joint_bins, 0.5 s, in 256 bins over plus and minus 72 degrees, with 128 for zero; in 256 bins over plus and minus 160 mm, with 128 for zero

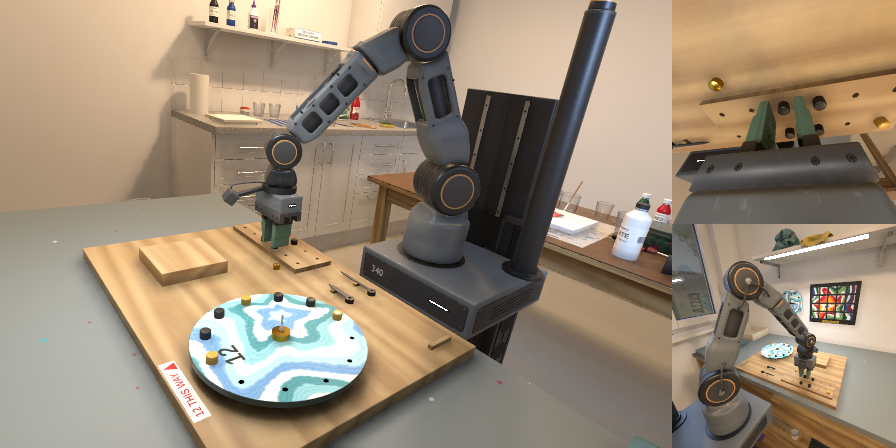R joints 28 17 124 0 39 -27, 383 -169 52, 0 0 -100, -1 -100 0, 26. Torso joints 486. Base. Camera 858 517 393, -64 -69 -33, -75 65 12

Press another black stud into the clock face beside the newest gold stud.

128 130 128 128 126 128 0 128 128 128 128
